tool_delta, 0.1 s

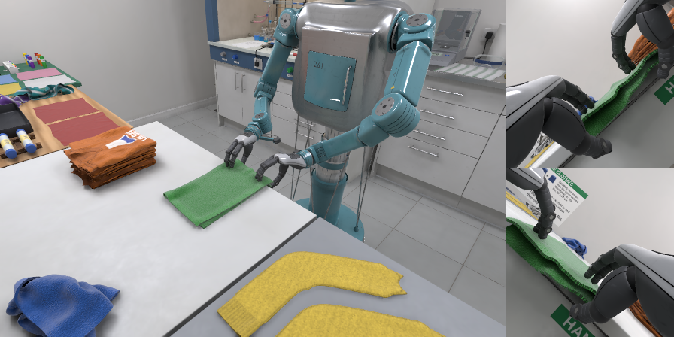R -62 540 862, -35 77 -54, -41 -64 -65, 49, tips 15 15 125, 21 79 125, 4 80 125. L 41 548 781, -64 68 -36, 59 73 34, 59, tips 15 -9 125, 21 -82 126, 4 -84 125. Base. Camera 1364, 0 54 84, 100 0 0

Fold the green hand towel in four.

R500500500t500500500i500500500 L499502498512500500497t500498500i500501500m500502500 B500500500
